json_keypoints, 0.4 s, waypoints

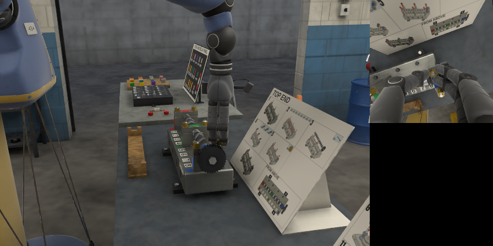R 753 -474 182, 0 0 -100, -33 -94 0, 8, tips 0 -15 176, 15 16 178, -15 15 177. Base. Camera 561 -1335 513, 10 94 -31, 99 -11 -2
{"arm": {"points": [752.4, -474.8, 301.6, 757.6, -461.1, 181.7, 748.2, -487.8, 181.6], "thumb": [0.0, -15.1, 175.8], "index": [15.2, 16.1, 178.2], "middle": [-15.2, 15.4, 177.3]}, "base": [0.0, 0.0, 0.000]}

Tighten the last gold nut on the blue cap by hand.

{"arm": {"points": [753.9, -475.1, 301.7, 761.0, -467.5, 181.7, 747.7, -482.4, 181.7], "thumb": [0.0, -11.4, 174.2], "index": [15.2, 12.1, 176.5], "middle": [-15.2, 12.9, 176.3]}, "base": [0.0, 0.1, 0.000]}
